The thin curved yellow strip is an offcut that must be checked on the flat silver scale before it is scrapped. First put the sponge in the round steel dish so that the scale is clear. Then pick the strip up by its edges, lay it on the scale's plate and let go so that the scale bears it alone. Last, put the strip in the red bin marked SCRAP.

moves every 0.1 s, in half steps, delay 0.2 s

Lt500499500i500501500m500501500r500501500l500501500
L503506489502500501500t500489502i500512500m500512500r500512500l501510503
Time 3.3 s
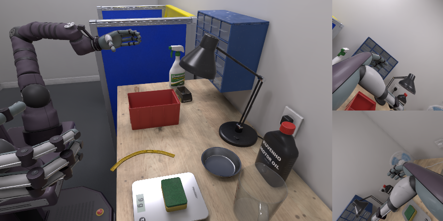C533 R458545306556501583583501444114t515476637i521609641m504609641r487610636l472611618e340535336 L459557466571504429432529433114t515524637i521391641m504391641r487390636l472389618e316563515

L511514470507502504500
L522528443512504507500t500484502i500512500m500512500r500512500l500515501
L532540417517504510500t500493500i500511500m500511500r500511500l500510500
L539550397522506513500t500495500i500505500m500505500r500505500l500503499
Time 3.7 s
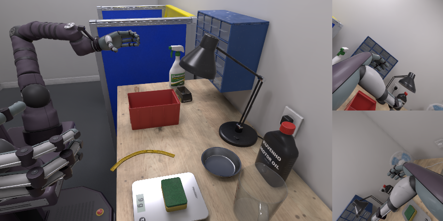C533 R457545306556501583583501444114t515476637i521609641m504609641r487610636l472611618e340535336 L460559462570507429430529434095t515512640i521403641m504403640r487402636l473401621e319560514

L544558383526506514500t500497500i500505500m500505500r500505500l500502500
L546560376527508516500t500496501i500501500m500501500l500501500
L546562374529508515500t500492501i500504500m500502500
L548562374529506515500t500497500i500501500
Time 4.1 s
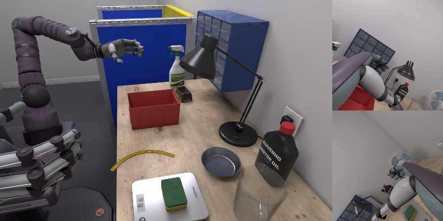C533 R458545306556501583583502444114t515476637i521609641m504609641r487610636l472611618e340535336 L467569445566522429426532441081t515506640i521410641m504410641r488410636l473407621e331548507

L548564374529506515500t500495500i500503500m500502500
L548564374527506516500t500504499i500499500m500501500
L547564372527508516500
L547564372527508516500
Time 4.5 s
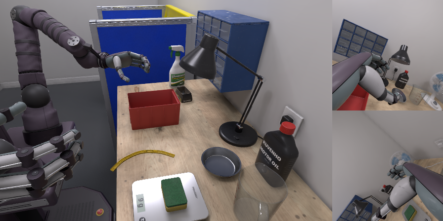C533 R458545306556501583583502444114t515476637i521609641m504609641r487610636l472611618e340535336 L475580424561539431421534449074t515501640i521413641m504411641r488410636l473407621e347534488

L547564372529506515500
L545564373529506515500e572480347
L545562373529506515500e564492339
L546562374527508518500
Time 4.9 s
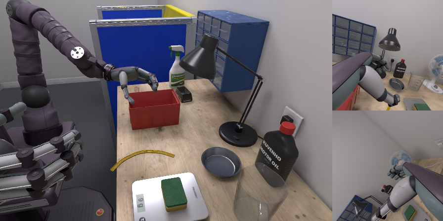C533 R458545306556501583583502444114t515476637i521609641m504609641r487610636l472611618e340535336 L482591404554554436416534458079t515505639i521411641m504411641r488410636l473407621e360528465

L548564374527508518500
L543558386524506514500
L535548404521506511500
L527534423517504508500
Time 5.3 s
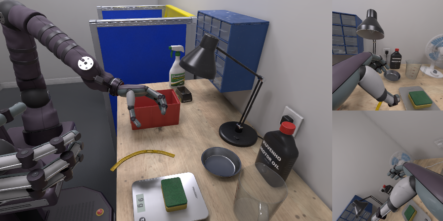C533 R458545306556501583583502444114t515476637i521609641m504609641r487610636l472611618e340535336 L490603384545569443411531466079t515505639i521411641m504411641r488410636l473407621e368530436

L524524432514504505500
L524524424516506504500e474610312
L532534409518506508500e496630334
L537548397524506512500e512646348
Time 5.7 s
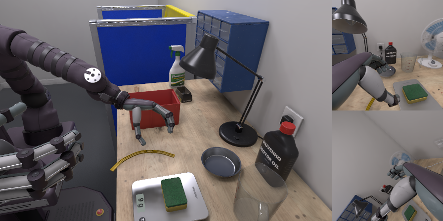C533 R458545306556501583583502444114t515476637i521609641m504609641r487610636l472611618e340535336 L494609371541576449409529471079t515505639i521411641m504411641r488410636l473407621e365543403

L540554392524504512500e527648373
L535552402521504511500e532630407
L527544423517502508500
L519530447512502505500
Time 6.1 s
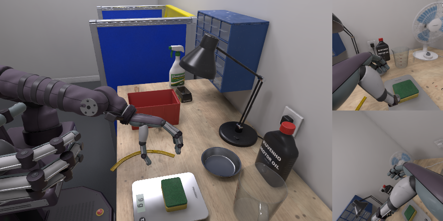C533 R458545306556501583583502444114t515476637i521609641m504609641r487610636l472611618e339535336 L500617355533584458406526478079t515505639i521411641m504411641r488410636l473407621e368566381

hold
L503506489
hold
L498500501500500500500
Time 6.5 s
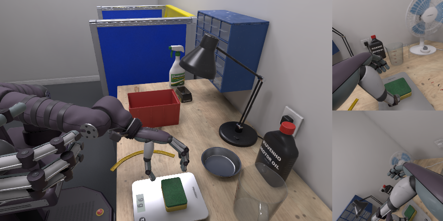C533 R458545306556501583583502444114t515476637i521609641m504609641r487610636l472611618e339535336 L502621348531587462405525480079t515505639i521411641m504411641r488410636l473407621e371574377

hold
hold
L505514495
L509534487
L513554480e519524493
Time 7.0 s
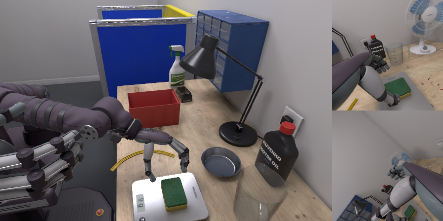C533 R458545306556501583583502444114t515476637i521609641m504609641r487610636l472611618e339535336 L503622348531587462405525480079t515505639i521411641m504411641r488410636l473407621e371575377

L513564478e521526493
L510566483e519522495
L507562488e518518497
L505554495
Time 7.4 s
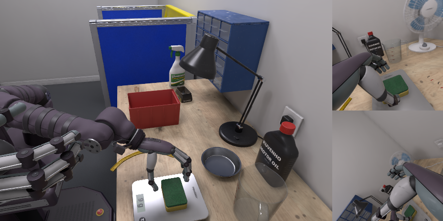C533 R458545306556501583583502444114t515476637i521609641m504609641r487610636l472611618e339535336 L505631344530587462405525481079t515505639i521411641m504411641r488410636l473407621e374579376

L501546498
L498530499
hold
hold
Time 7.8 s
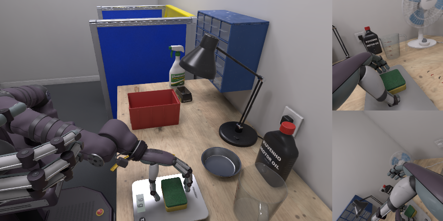C533 R458545306556501583583502444114t515476637i521609641m504609641r487610636l472611618e339535336 L506639344530587462405525480079t515505639i521411641m504411641r488410636l473407621e376581375

L499500502t500494500i500506500m500506500r500506500l500506500
Lt500488500i500512500m500512500r500512500l500512500
Lt500488500i500512500m500512500r500512500l500512500
Lt500490500i500511500m500511500r500511500l500511500
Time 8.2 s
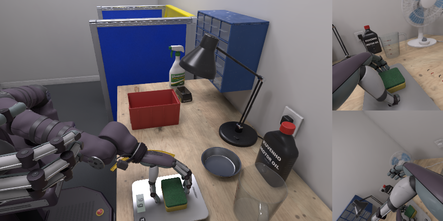C533 R458545306556501583583502444114t515476637i521609641m504609641r487610636l472611618e339535336 L505640343531587462405525480068t515500640i521417641m504417641r488416636l473414621e376581375

Lt500492500i500505500m500505500r500505500l500505500
Lt500497501i500501500m500501500r500506500l500505500
Lt500498500i500503499m500502499r500506500l500505500
Lt500494500i500506499m500504499r500507500l500506500
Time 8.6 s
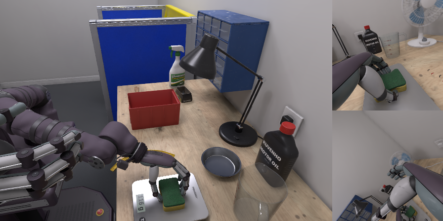C533 R458545306556501583583502444114t515476637i521609641m504609641r487610636l472611618e339535336 L505640344531587462405525480054t516493640i521424641m504425641r487425636l473423621e376581375

L498496501t500489499i500509499m500505499
L498480501m500505499r500505500l500504500
L498458501t499489499i500507499m500505499r500505499l500504500
L499438502r500505499l500504500
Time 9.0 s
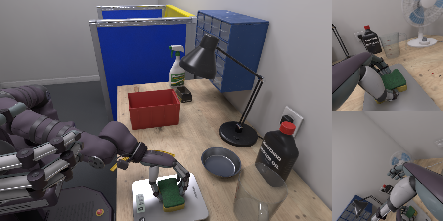C533 R458545306556501583583502444114t515476637i521609641m504609641r487610636l472611618e339535336 L505640343530587462405525480047t517491640i521430640m504429640r487430637l473429621e376581375

L499432502t499493499m500504500r500505499l500503500
L499448502t499495500r501505500l500503500
L499470502t499496500i500502500l500503500
Lt498497500r501504500
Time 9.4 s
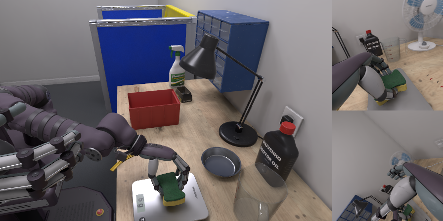C533 R458545306556501583583502444114t515476637i521609641m504609641r487610636l472611618e339535336 L505630343531587462405525480043t517490640i521432640m504432640r487434636l473433621e375577377

Lm500501500
Lt499497499i500501500r500503499
hold
hold
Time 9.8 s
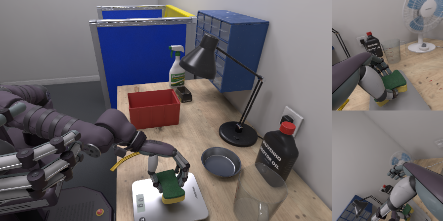C533 R458545306556501583583502444114t515476637i521609641m504609641r487610636l472611618e339535336 L505629344530587462405525480045t517492640i521432640m504432640r488435637l473434621e375577377

Lt498498500
L499498502
hold
hold
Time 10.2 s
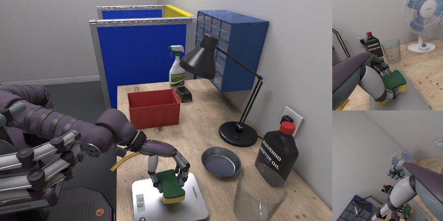C533 R458545306556501583583502444114t515476637i521609641m504609641r487610636l472611618e339535336 L505629344531587462405525480045t517492640i521432641m504432640r487436636l473434621e375577377

L514496515
L532496527500498500500
L556494548500494500500
L576494561500492500500
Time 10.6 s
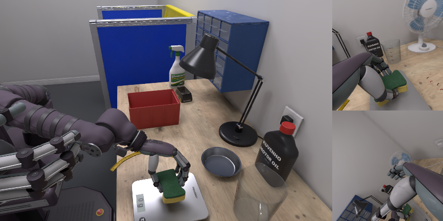C533 R458545306556501583583502444114t515476637i521609641m504609641r487610636l472611618e339535336 L507629345531587462405525480046t517493640i521432641m504432640r487436636l473434621e377576378

L591494573500490500500
L601492579500490500500
L605492584498490499500
L607492586499490498500e596536543
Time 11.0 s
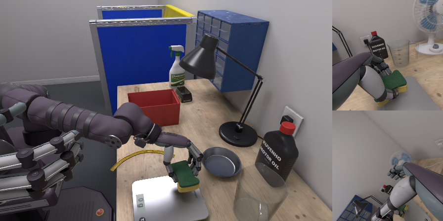C533 R458545306556501583583502444114t515476637i521609641m504609641r487610636l472611618e339535336 L521628355532588464406524476046t517493640i521432641m504432640r487436636l473434621e389578382

L607492586499490498500
L604496583500490500500
L594504575500490500500
L579516566498490499500
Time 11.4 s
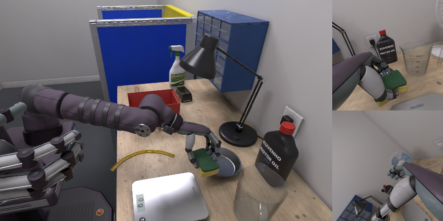C533 R458545306556501583583502444114t515476637i521609641m504609641r487610636l472611618e339535336 L539627369534588466408524471046t517493640i521432641m504432640r487436636l473434621e405584390

L556532549
L538546534499496498500
L519558518
L509564510
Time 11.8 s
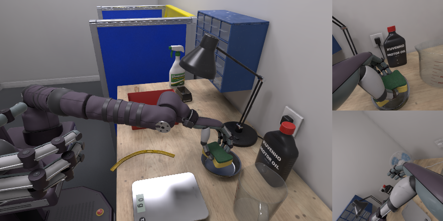C533 R458545306556501583583502444114t515476637i521609641m504609641r487610636l472611618e339535336 L550631378536587467409524467046t517493640i521432641m504432640r487436636l473434621e415591397

L501558504
L499548502
L499530502
hold
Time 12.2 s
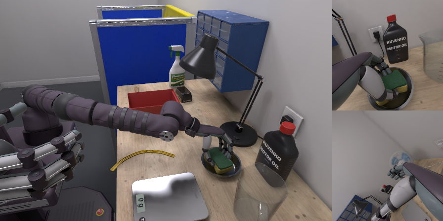C533 R458545306556501583583502444114t515476637i521609641m504609641r487610636l472611618e339535336 L551641379536587467409525467046t517493640i521432641m504432640r487436636l473434621e417595397

L497506503
hold
hold
hold
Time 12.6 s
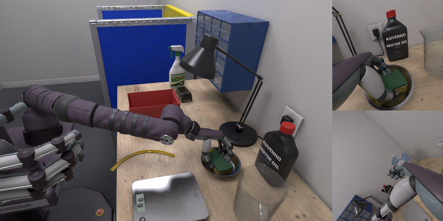C533 R458545306556501583583502444114t515476637i521609641m504609641r487610636l472611618e339535336 L551643379536587467409525466046t517493640i521432641m504432640r487436636l473434621e417596397

Lt498498499i499500500m500499500r500501500l500499500
Lt498501499i500494500m500494500r500493500l500491500
Lt498505499i500489500m500488500r500488500l500487501
Lt498505500i500488500m500487500r501489500l500487500
Lt498504500i500491500m500490500r500486499l500488499
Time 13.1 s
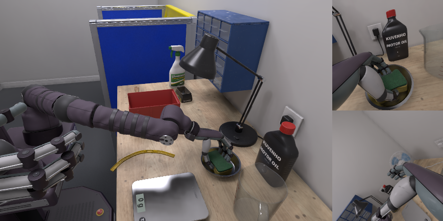C533 R458545306556501583583502444114t515476637i521609641m504609641r487610636l472611618e339535336 L551643379536587467409525466055t516495639i521425641m504426640r487428637l473426621e417596397

Lm500496500r500489499
L498484501i500499500
L498464501i500501500r500499500
L495436503r500503500
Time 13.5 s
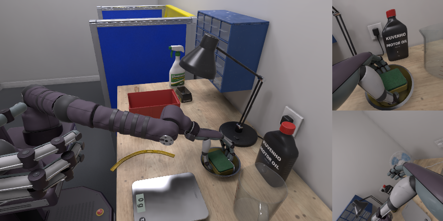C533 R458545306556501583583502444114t515476637i521609641m504609641r487610636l472611618e339535336 L551643379536587467409524466067t514499639i521416641m504417640r487414636l473415620e417596397

L485412506
L474406511t501500500
L462416514e466442488
L464442513
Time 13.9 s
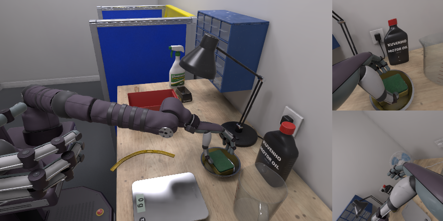C533 R458545306556501583583502444114t515476637i521609641m504609641r487610636l472611618e339535336 L550632379536587467409525466067t514499639i521417641m504417640r487417636l473414620e415590397

L476466510
hold
hold
hold
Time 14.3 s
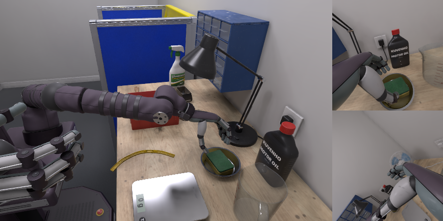C533 R458545306556501583583502444114t515476637i521609641m504609641r487610636l472611618e339535336 L545625381536587467409525466067t515499639i521417641m504417640r487417636l473414620e411584396

L496498501
hold
Lt500502501i499496501m500506498r500502500
Lt500510501i498487501m500525487r500516495l499508500
Lt500518500i496479501m501540466r502543472l499530492
Lt500520498i495478499m502539453r503547453l503552467
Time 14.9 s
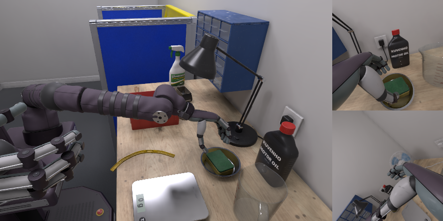C533 R458545306556501583583502444114t515476637i521609641m504609641r487610636l472611618e339535336 L545625381536587467409525466068t515502640i520413642m504426637r487421635l472416620e411584396

Lt500514497m502522455r504532448l505544449
Lt500508498r502511466l506522453
hold
Lm500500497r500500493l501499492
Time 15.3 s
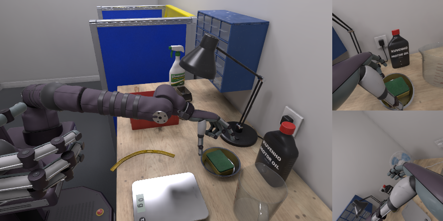C533 R458545306556501583583502444114t515476637i521609641m504609641r487610636l472611618e339535336 L545625381536587467409525466080t515522638i515391641m506465583r491469579l476470572e410584396

Lr500499495l500499498
Lt500501500r500499496l500499499
Le499490504
Le499478513
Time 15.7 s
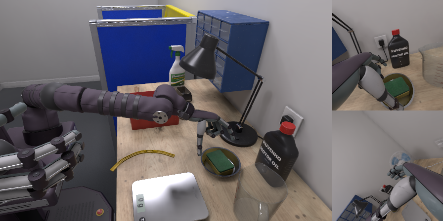C533 R458545306556501583583502444114t515476637i521609641m504609641r487610636l472611618e339535336 L545625381536587467409525466082t515524637i515391641m506465580r491468571l477468563e411584396

Le500472516
Le499468521
Le499468521
Le499470521
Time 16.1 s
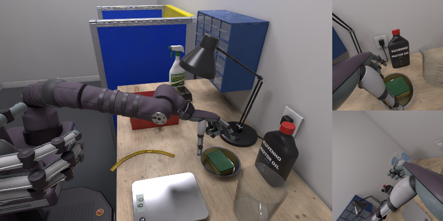C533 R458545306556501583583502444114t515476637i521609641m504609641r487610636l472611618e339535336 L545625381536587467409525466082t515525637i515391641m506465580r491468570l478468563e410580398

Le502472522
Le502474522
Le502474522
Le502474522
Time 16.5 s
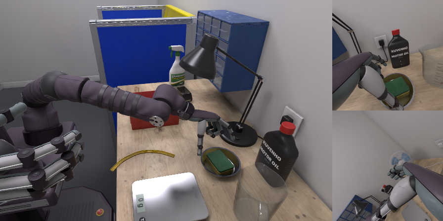C533 R458545306556501583583502444114t515476637i521609641m504609641r487610636l472611618e339535336 L545625381536588467409524466082t515525637i515391641m506465580r491468570l478468563e411575402

L496498501t500497501i500503500e502476522
L488500503498494501500t500489502i500512500e491484504
L475504507496486501500e475488482
L454506508494474502500t500486501i500511500
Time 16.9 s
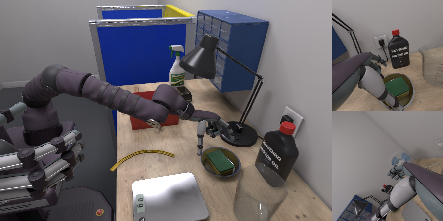C533 R458545306556501583583502444114t515476637i521609641m504609641r487610636l472611618e339535336 L545625381536588467409524466076t515521639i515395641m506465580r491468570l478468563e411571405

L438510514495464503500t500489501i500511500
L426512517495458503500t500490500i500511500
L418512519493452504500t500493499i500511495
L414514520493450504500t501489492i500512488
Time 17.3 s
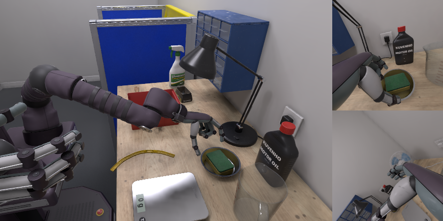C533 R458545306556501583583502444114t515476637i521609641m504609641r487610636l472611618e340535336 L537627383540587471416522451052t515505640i515411641m506465580r491468570l478468563e402570396

L414512520493448504500t500487482i500513483
L414514520493448504500i500511487
L414514520493448504500t499491490i500511494
L412516521493448506500t499490497i500510499
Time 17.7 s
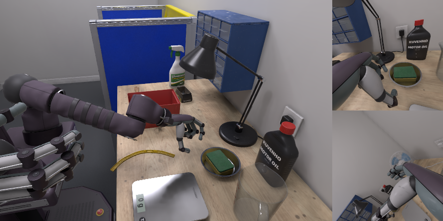C533 R458545306556501583583502444114t515476637i521609641m504609641r487610636l472611618e340535336 L524629386545587479432517428029t516490625i515427624m506465580r491468570l478468563e389574384

L412516521493448506500t500496499i500501499m500500499r500500499
L414516520493448506500i500502500m500501500
L414516518493448506500t500499500i500502500
L414516518493448506500t500497500e463506485
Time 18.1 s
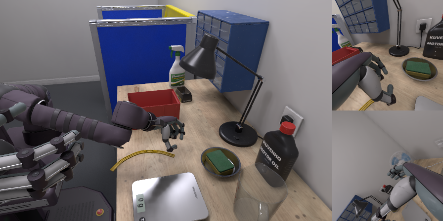C533 R458545306556501583583502444114t515476637i521609641m504609641r487610636l472611618e339535336 L510632390548587488455512411020t515484622i515433622m506465580r491468570l478468563e379578378

L414518518491448506500r500500501e467494492
L414518518491448506500t501497500m500499500e473482501
L416516518491448506500t500499500i500502499m500499499r500499500l500500499e478480504
L416518520493448506500t500499500i500500499m500499500r500499500l501500500e482486503
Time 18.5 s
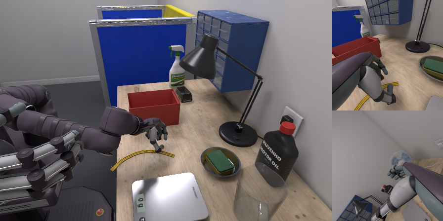C533 R458545306556501583583502444114t515476637i521609641m504609641r487610636l472611618e339535336 L497635393548588497482507402015t515481622i516437623m506466580r491468570l478468563e373578376

L416518520493448506500t500499500i500500499r500500499e486486504
L420516519493450506500i500499500r500501500e488488503
L426514517493454506500l499500500
L439512514493462506500l499500500
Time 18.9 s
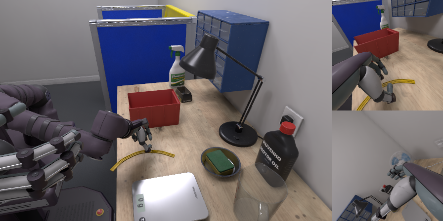C533 R458545306556501583583502444114t515476637i521609641m504609641r487610636l472611618e339535336 L484637396545589507510502401014t515479622i516437622m506465580r491468570l478468563e370575376

R499498502 L453510510495472505500
L470506506497482505500
L485504504
hold
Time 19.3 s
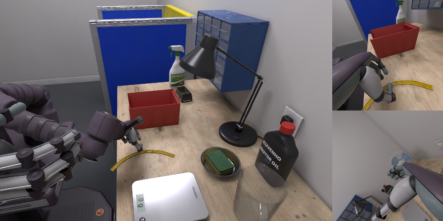C533 R458545306556501583583502444114t515476637i521609641m504609641r487610636l472611618e339535336 L475639398541590512527500404013t515479622i516437622m506465580r491468570l478468563e368575376

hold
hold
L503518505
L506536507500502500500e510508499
